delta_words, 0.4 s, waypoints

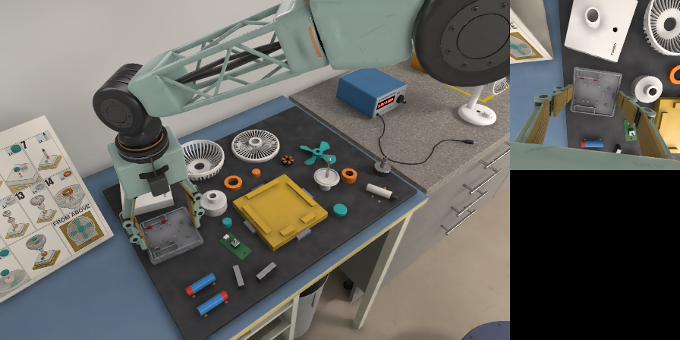R -205 649 493, 0 100 0, 88 0 47, 110. Camera 689, -1 69 72, 100 2 0

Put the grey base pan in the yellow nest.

R right 26 up 41 away 7 cw 9 close 4
